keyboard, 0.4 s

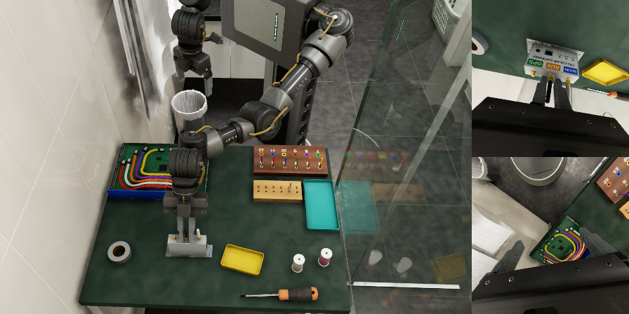R -133 842 987, 0 100 0, 75 0 -66, 110. L -138 987 537, -3 85 -52, 100 0 -5, 15. Camera 1077, 0 77 63, 100 0 0

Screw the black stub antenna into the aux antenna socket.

L> a2 f3 q18
